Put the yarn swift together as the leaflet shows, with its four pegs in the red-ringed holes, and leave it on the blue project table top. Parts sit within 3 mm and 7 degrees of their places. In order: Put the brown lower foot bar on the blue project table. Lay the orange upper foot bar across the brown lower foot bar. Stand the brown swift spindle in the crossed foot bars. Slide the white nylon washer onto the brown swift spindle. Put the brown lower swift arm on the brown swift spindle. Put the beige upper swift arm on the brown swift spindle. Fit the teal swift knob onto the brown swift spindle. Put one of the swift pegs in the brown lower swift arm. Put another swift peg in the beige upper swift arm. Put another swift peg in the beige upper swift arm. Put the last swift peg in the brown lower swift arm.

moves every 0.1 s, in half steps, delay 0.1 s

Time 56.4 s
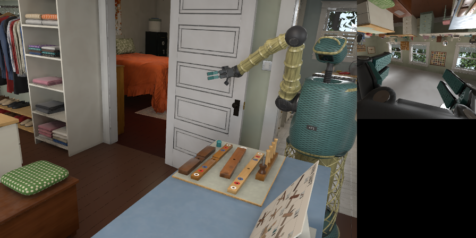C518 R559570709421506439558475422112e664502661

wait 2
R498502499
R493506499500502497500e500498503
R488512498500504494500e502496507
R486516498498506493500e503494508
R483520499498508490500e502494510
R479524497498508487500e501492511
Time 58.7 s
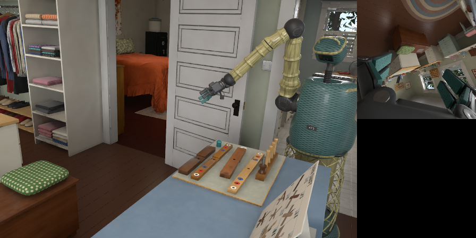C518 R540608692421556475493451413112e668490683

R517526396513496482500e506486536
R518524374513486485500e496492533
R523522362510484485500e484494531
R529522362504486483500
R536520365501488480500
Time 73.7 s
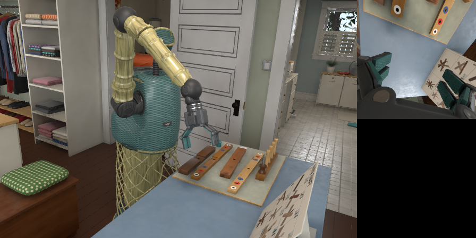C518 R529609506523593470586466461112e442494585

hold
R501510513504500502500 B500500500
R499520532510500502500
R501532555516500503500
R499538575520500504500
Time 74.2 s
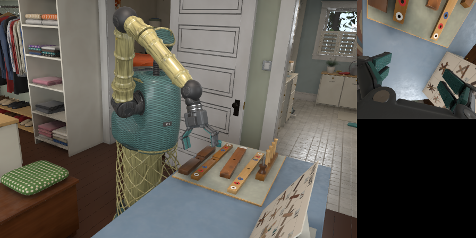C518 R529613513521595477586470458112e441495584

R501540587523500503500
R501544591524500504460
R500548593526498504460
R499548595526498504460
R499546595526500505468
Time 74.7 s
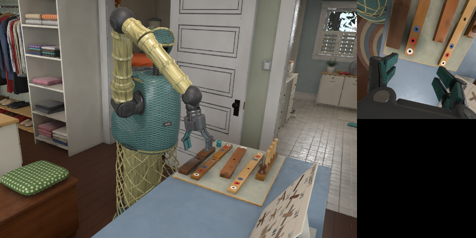C518 R529625539518598498587483454069e439496581

R498546592526500505500e474496504
R497548594527500503500e477498499
R499548591527500503500
R499552580523500503500
R501556565519498501500
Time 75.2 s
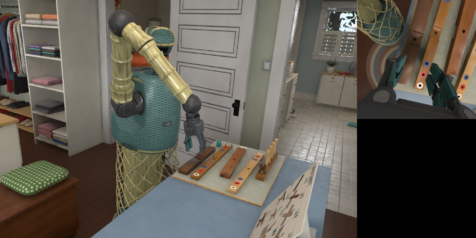C518 R528637564515597519587496451060e440500574

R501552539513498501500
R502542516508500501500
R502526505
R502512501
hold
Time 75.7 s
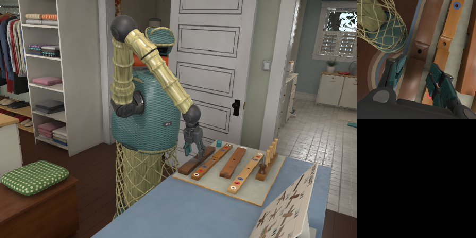C518 R528646570514596526588500452060e443504568

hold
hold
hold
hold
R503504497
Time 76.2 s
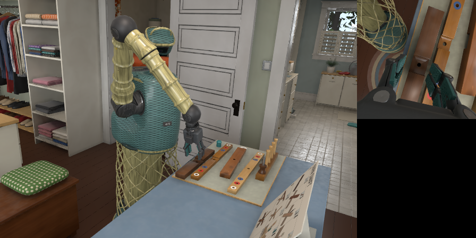C518 R528646570514596526588500452060e443505568

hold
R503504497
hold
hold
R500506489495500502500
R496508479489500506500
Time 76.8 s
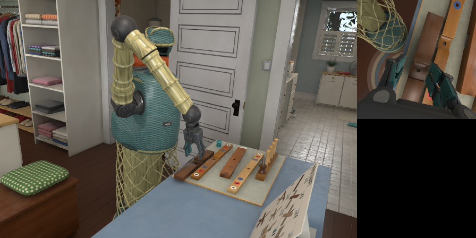C518 R528646570514596525588500452060e445504568

R494508467481502509500
R493510460476502511500
R490512457475502513500
R489514459477502514500
R495524470483500510500
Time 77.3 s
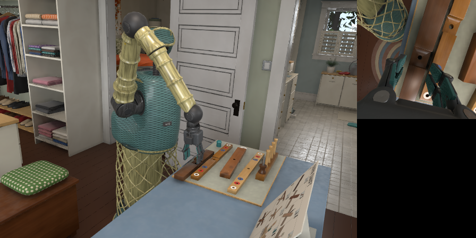C518 R525649560504600506587499450060e459499583

R498532484491500505500
R500526494
R500514496
hold
hold
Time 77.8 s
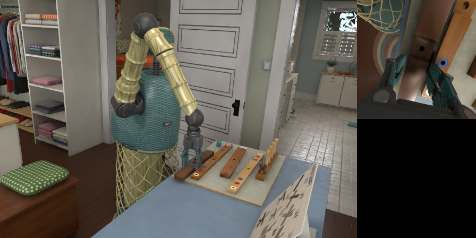C518 R524654557501600501587500450060e465500584

R503502499498500499460
R503502499500500500460
R503502499500500500460
R503504497500500500490
R502504496500500500490
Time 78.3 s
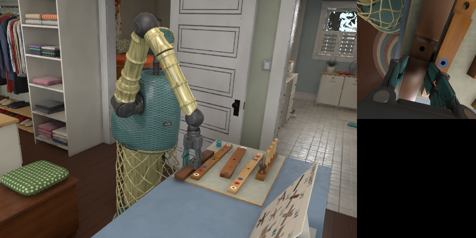C518 R524654557501600500587499450050e465500584

R501504498500500500490
hold
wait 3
R490504504
R480504511500500500510e475472544
R483504510
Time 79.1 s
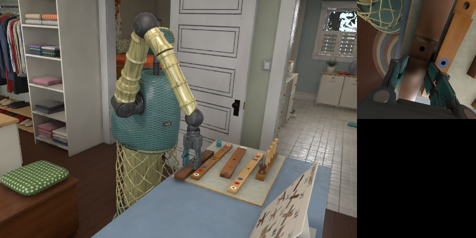C518 R523654558501600500587499450050e465499586

hold
hold
hold
hold
R502482496499500502500
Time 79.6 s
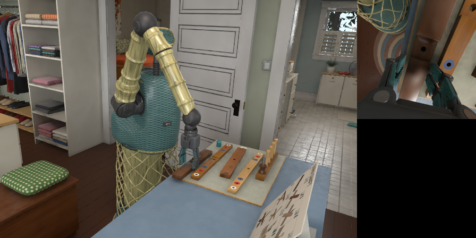C518 R521654559501600500587499450060e464499586

R500464494497500503500
R495456485485500509500
R491456475476500516500
R493472471471500518500
R493494471471500518500
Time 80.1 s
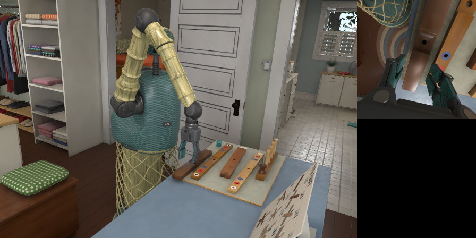C518 R519643555493599487587499450060e470493605

R494518478479500513500e552496589
R498532488491500507500e522500540
R499528491497500503500e504494528
Re491488531
hold
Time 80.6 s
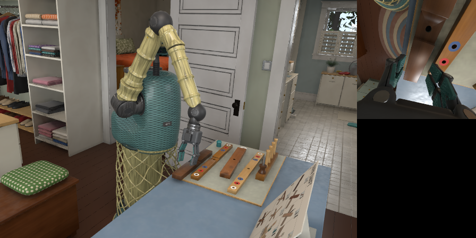C518 R518648551485596475587500450060e482496611

R502502501
hold
hold
R500518500
R500534500
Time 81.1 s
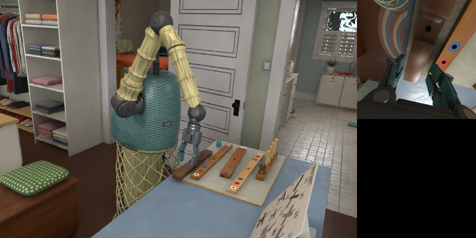C518 R518648552486596475587500450060e483497611

R501542498
R501542498
R500528500
R502514501
R503506499
